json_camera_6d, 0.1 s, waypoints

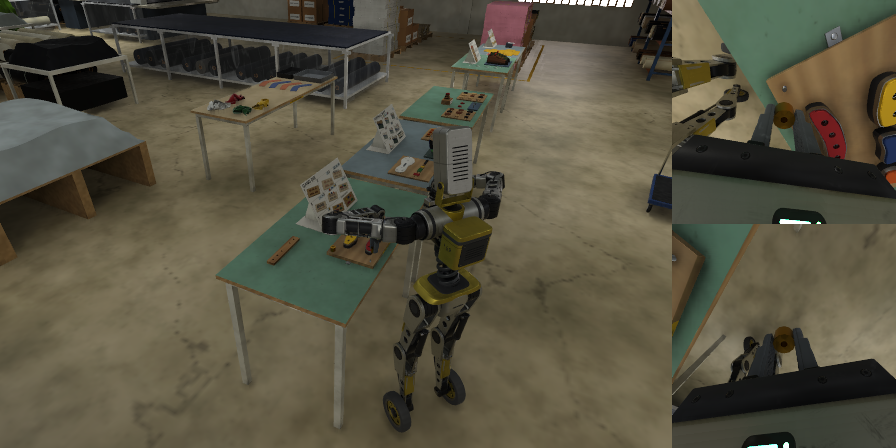R 535 -40 2318, -1 84 54, 89 -24 39, 26. L 187 122 2051, -2 84 55, -42 -50 76, 26. Base. Camera 1313, 1 -84 -54
{"right": {"position": [0.535, -0.040, 2.318], "rotation": [-0.453, -0.489, 0.745, 0.891, -0.236, 0.387], "gripper": 0.026}, "left": {"position": [0.187, 0.122, 2.051], "rotation": [-0.908, 0.216, -0.358, -0.418, -0.502, 0.757], "gripper": 0.026}, "base": [0.000, 0.000, 0.000]}

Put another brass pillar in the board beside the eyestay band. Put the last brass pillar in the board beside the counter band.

{"right": {"position": [0.450, -0.057, 2.339], "rotation": [-0.493, -0.480, 0.726, 0.870, -0.256, 0.422], "gripper": 0.015}, "left": {"position": [0.177, 0.138, 2.048], "rotation": [-0.901, 0.222, -0.373, -0.434, -0.498, 0.751], "gripper": 0.015}, "base": [0.000, 0.000, 0.000]}
